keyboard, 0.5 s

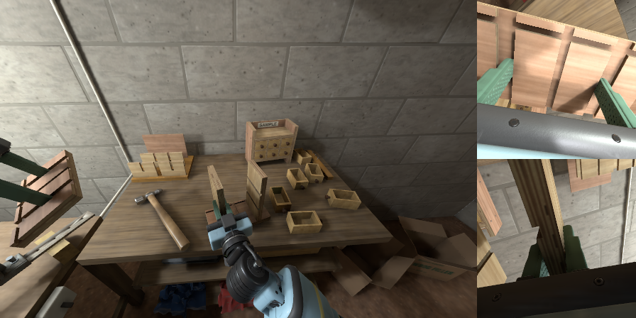R -58 395 330, -37 0 93, -93 4 -37, 18. L -409 230 241, 31 90 30, -70 0 71, 100. Base. Head -4 35. Camera 1332, 0 57 82, 100 0 0

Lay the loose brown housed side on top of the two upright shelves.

R> f2 x18 L> x10
